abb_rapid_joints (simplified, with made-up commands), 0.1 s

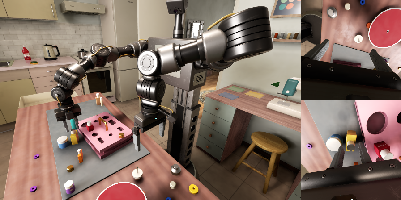R joints 92 -1 -130 39 -64 31 50, 677 -157 943, 0 0 -100, -100 6 0, 38. L joints 112 35 -120 110 -68 12 73, 500 270 1042, 0 0 -100, 100 0 0, 110. Torso joints 811. Base. Camera 788 588 1413, -60 -67 -43, -75 66 2
T_ROB_R: MoveAbsJ [91.9,-1.4,-129.6,38.9,-64.3,31.1,50.2], v10, fine, tool0;
T_ROB_R: g_MoveTo 38.0;
T_ROB_L: MoveAbsJ [112.4,35.2,-120.1,110.4,-68.2,11.5,72.6], v10, fine, tool0;
T_ROB_L: g_MoveTo 110.0;
Set_torso [810.6];
Set_base [0.0,0.0,0.0];

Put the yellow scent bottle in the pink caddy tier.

T_ROB_R: MoveAbsJ [89.7,-2.3,-130.7,36.5,-63.0,31.3,49.9], v150, fine, tool0;
